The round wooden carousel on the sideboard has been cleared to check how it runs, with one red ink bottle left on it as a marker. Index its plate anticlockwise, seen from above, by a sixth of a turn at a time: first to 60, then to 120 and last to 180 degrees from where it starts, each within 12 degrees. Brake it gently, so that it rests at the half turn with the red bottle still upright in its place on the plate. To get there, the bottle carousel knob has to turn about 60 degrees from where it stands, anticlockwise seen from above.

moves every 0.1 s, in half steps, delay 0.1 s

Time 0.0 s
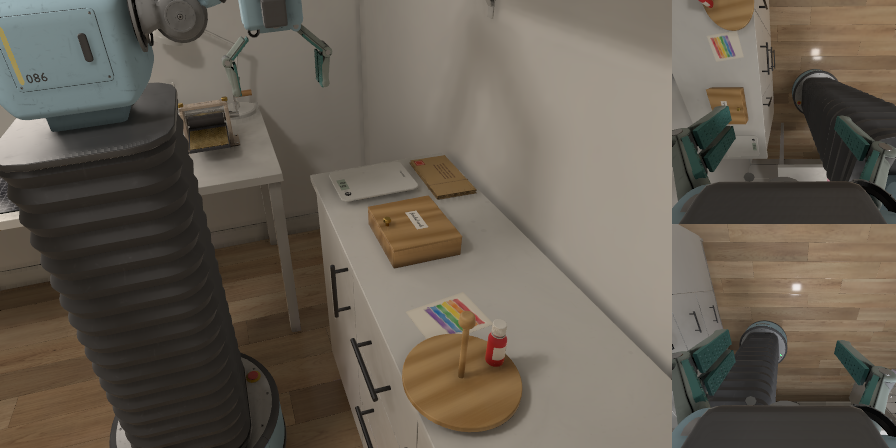C534 R355595337500600500403500476120e341557392 L473559437500600500403500476120e477485495

hold
R500504500 L500504500
R500514500e500514500 L500514500e500514500
R500528500e500530500 L499528502e499530502
R500544500e500544500 L499544502e499544502
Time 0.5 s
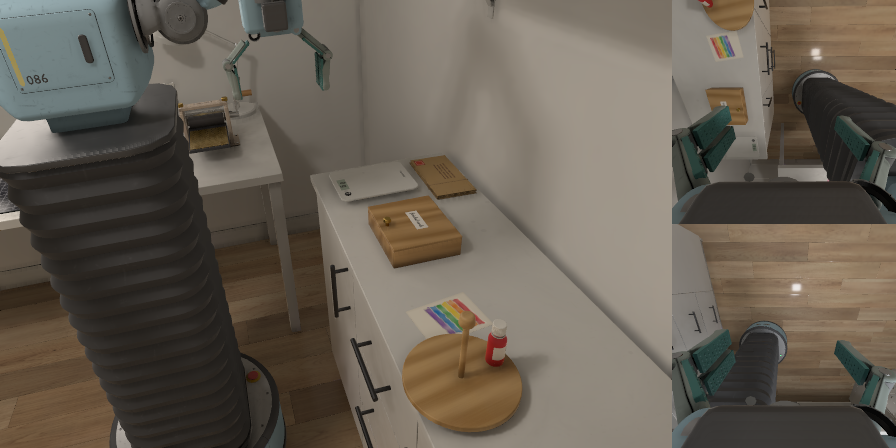C534 R355599337500600500403500476120e341560392 L473562437500600500403500476120e477488495

R500550500e500548500 L500550500e503548499
R500550500e499548502 L500550500e504548498
R500544500e500544500 L500544500e500544500
R500542500e500544500 L500542500e500544500
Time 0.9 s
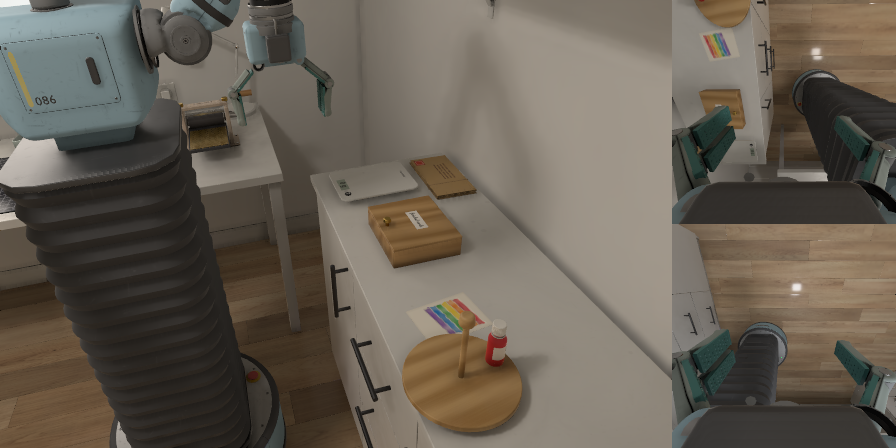C534 R355609337500600500403500476120e341570393 L473573437500600500403500476120e478498494

R499542502e500544500 L500542500e500542500
R499538502e500540500 L500538500e499540502
R500538500e500540500 L500538500e497540501
R500542500e500542500 L500540500e499542502
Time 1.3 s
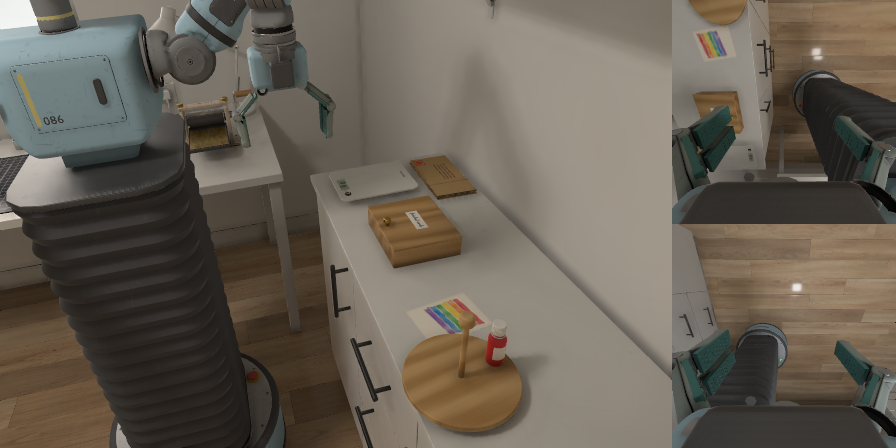C534 R355618337500600500403500475120e341579393 L473582437500600500403500476120e478507494

R500542500e500542500 L500542500e500542500
R500534500e501538498 L499534502e496538502
R500518500e501526498 L499518502e491526504
hold
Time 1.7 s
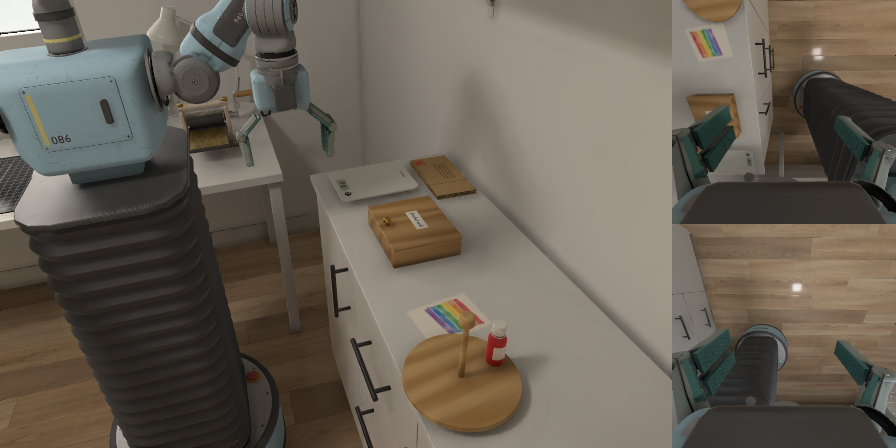C534 R355626337500600500403500476120e341587392 L473589437500600500403500476120e477515495

hold
hold
L500504500
hold
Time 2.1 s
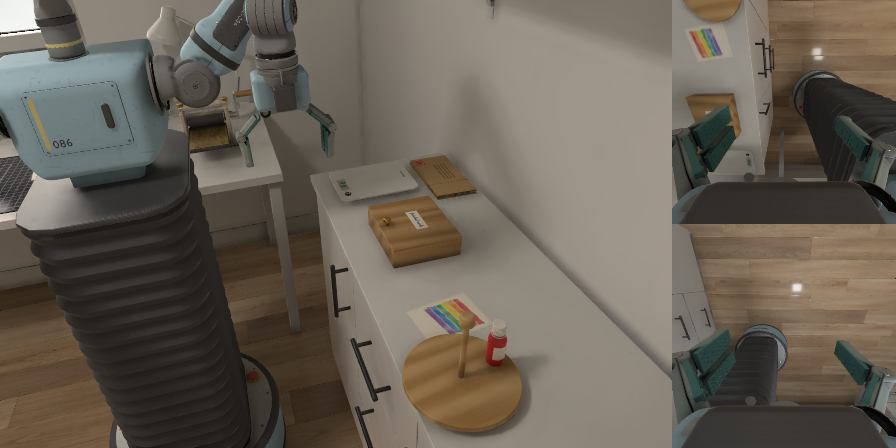C534 R355625337500600500403500475120e341587392 L473589437500600500403500476120e477515495

L504504498498504499460
L512510496496510500460
L523516491491518499460
L537522483483524496460
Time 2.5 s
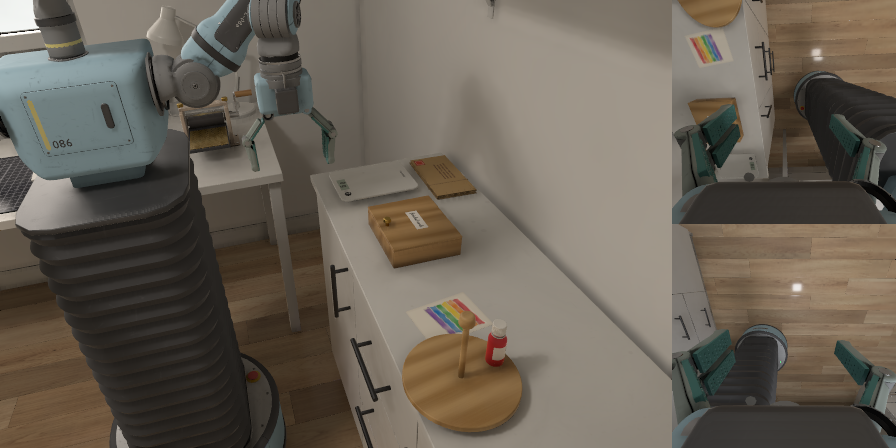C534 R354625337500600500403500476120e341587392 L476591436500600497402500483094e480519496

L549522472477528495462
L557520463474526493500
L563514453470522488500
L568508446468516487500
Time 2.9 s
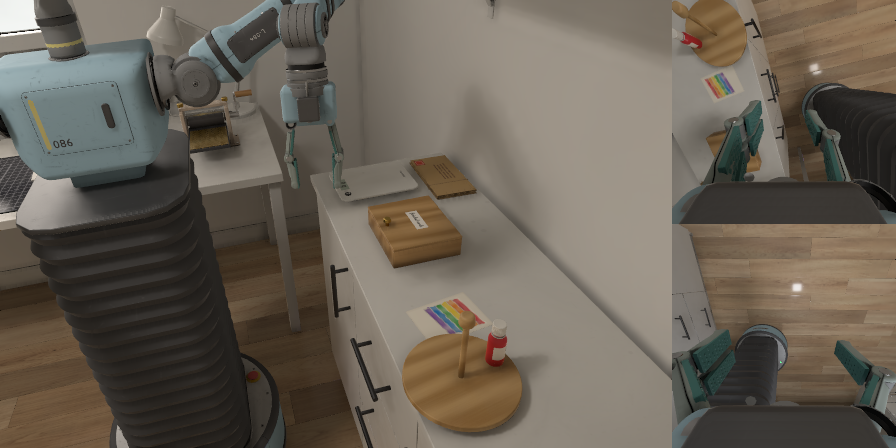C534 R355625337500600500403500475120e341587392 L488595428502597478400502501056e492538501

L577504442466508486500
L585500440465502485500
L592500440465498485500
L599502445468490487500e516610479
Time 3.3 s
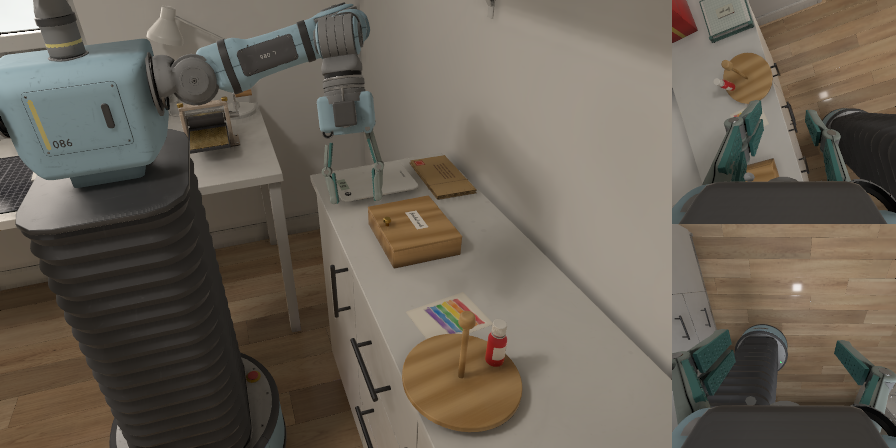C534 R355625337500600500403500475120e341587392 L505595416508589454401511504056e498559501

L600506450471484489500e511606464
L599514452475482491500
L596528454482478495500
L590542455487476499500
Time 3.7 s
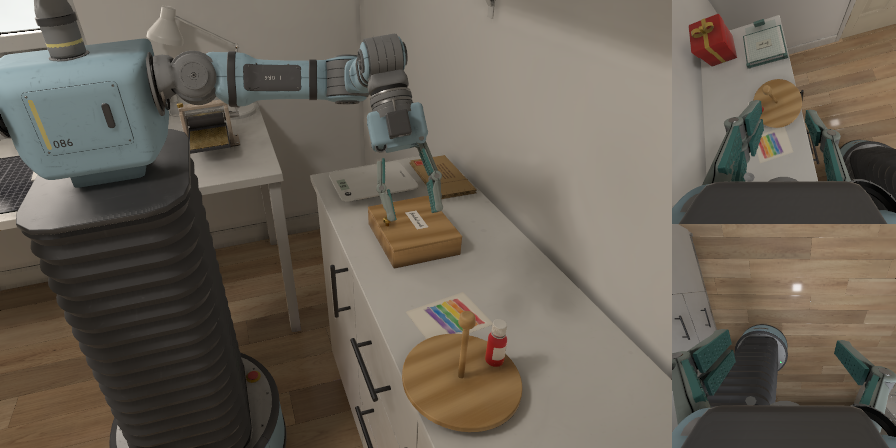C534 R355625337500600500403500475120e341587392 L526599406517579441401514490056e498580491

L577558454492474505500
L561574453499476509500
L536580454504482512500
L511574457507488512500
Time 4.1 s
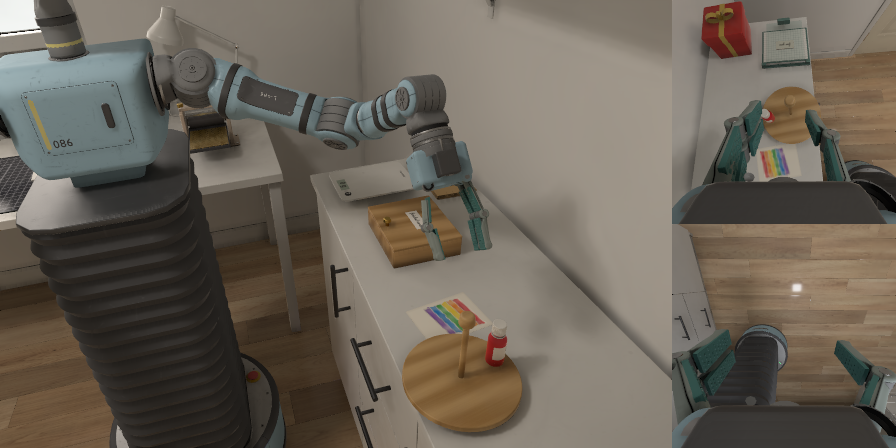C534 R355625337500600500403500475120e341587392 L539611398519579442403506477056e495591477

L495560463508492510500
L490540475507496507500
L491524485507498504500
L494512494
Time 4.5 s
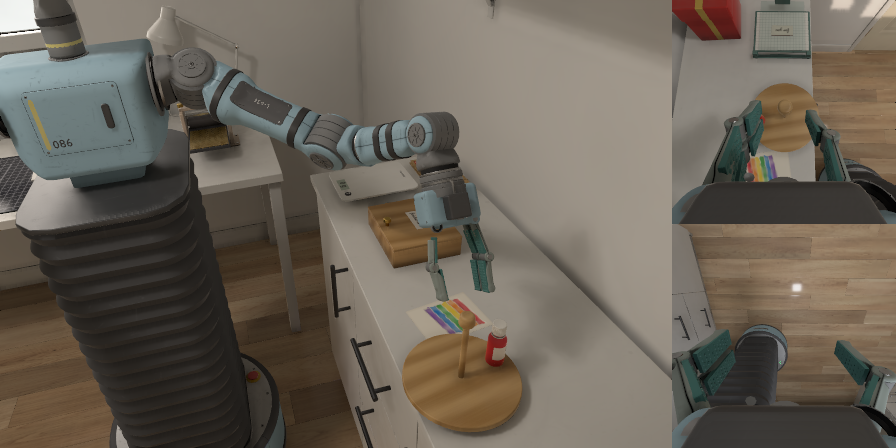C534 R355625337500600500403500476120e341587392 L538623390514584447403500474056e490594462

hold
L500500500
hold
hold
L505526484
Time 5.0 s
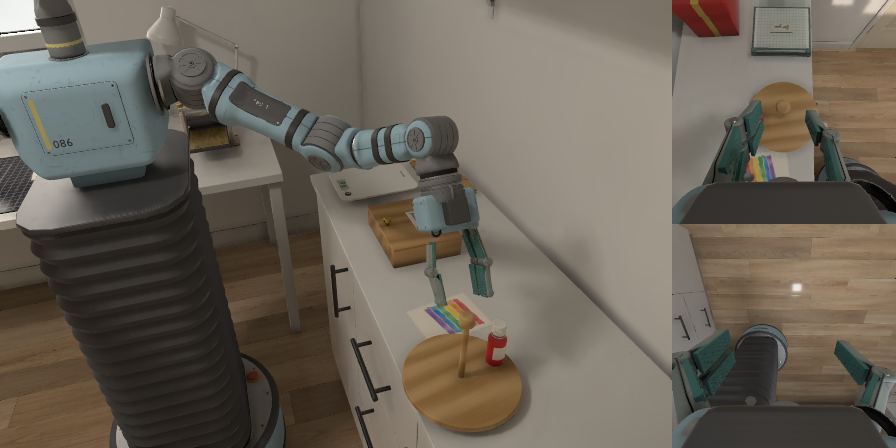C534 R355625337500600500403500475120e341587392 L538624390514584448404500474056e490594461

L511548471
L510550469
L508538477
L504520486
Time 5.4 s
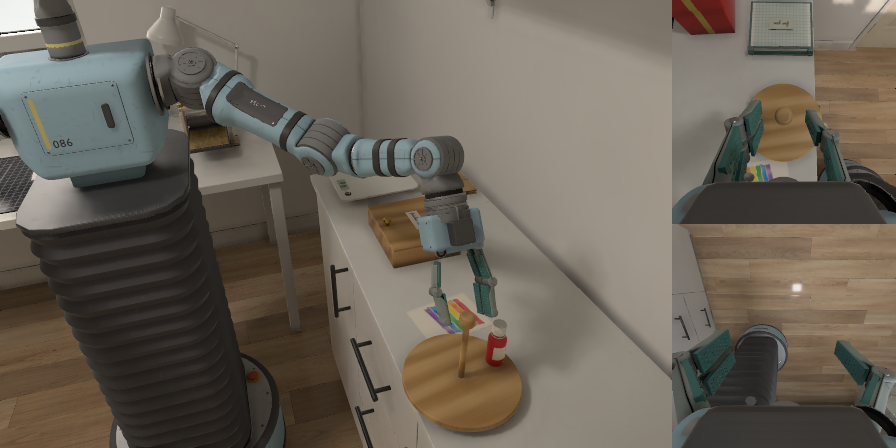C534 R355625337500600500403500476120e341587392 L539631386514584448403499474056e487593455

hold
hold
hold
L500500500500498500467
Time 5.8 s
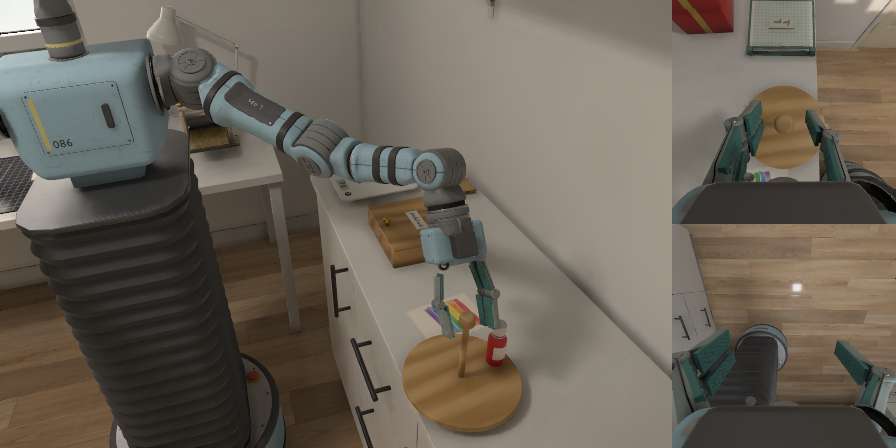C534 R355625337500600500403500475120e341587392 L540634384514584448404500474056e486593453

hold
L500500500
hold
hold
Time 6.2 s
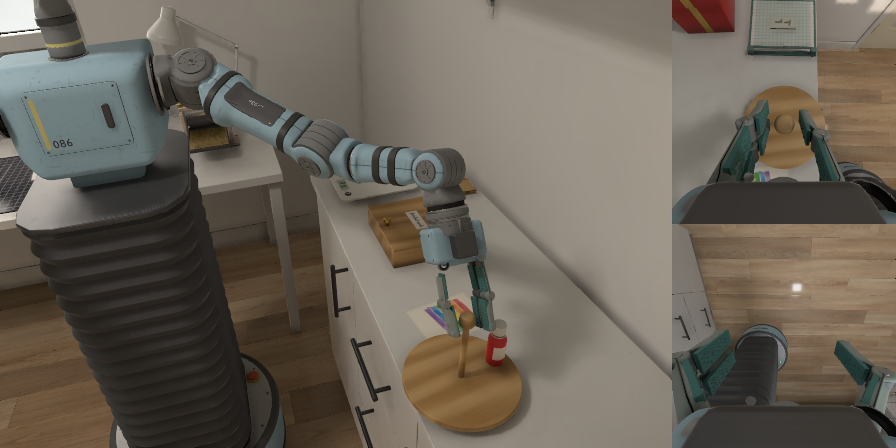C534 R355625337500600500403500475120e341587392 L540634384515584448404500473029e486593453

hold
hold
L499500502500496500500
L499502502500490500500
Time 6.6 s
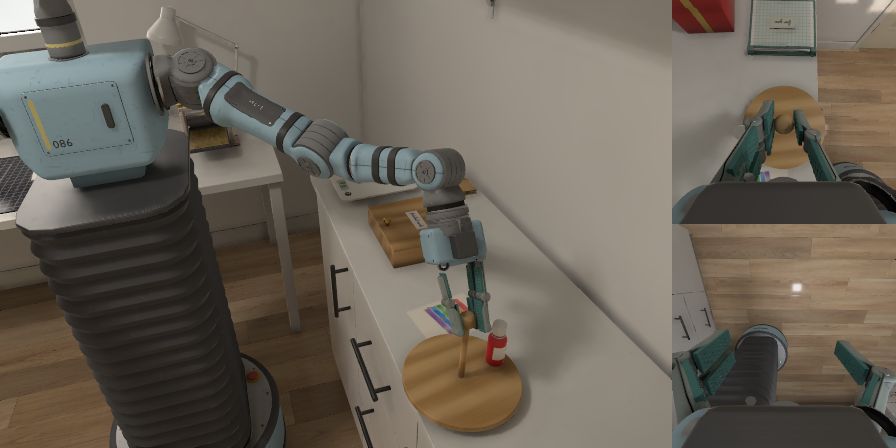C534 R355625337500600500403500476120e341587392 L540634384515584448404500473024e486593453

L499502502500484500500
L499502502500478500500
L500502500500474500500
L500504500499470502500
